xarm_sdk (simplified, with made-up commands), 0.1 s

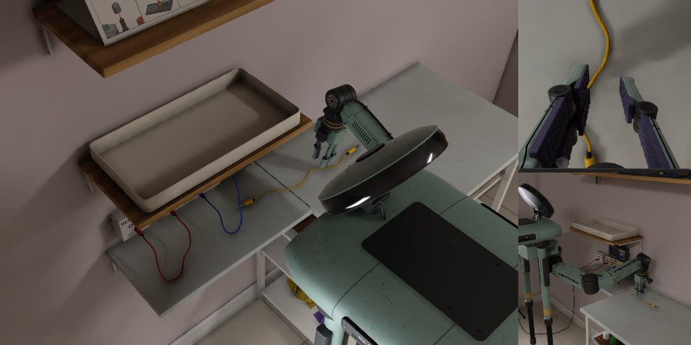R 647 -397 45, 11 12 -99, 99 1 11, 30. Base. Camera -290 664 1412, 53 -45 -71, -65 -76 0
arm.set_servo_cartesian([647.4, -396.7, 45.2, 173.6, -7.0, 91.1])
arm.set_gripper_position(214)
base.move(0.0, 0.0, 0.0)

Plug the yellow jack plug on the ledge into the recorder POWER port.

arm.set_servo_cartesian([654.9, -335.3, 45.2, 174.6, -9.0, 87.0])
base.move(0.1, 0.0, 0.0)
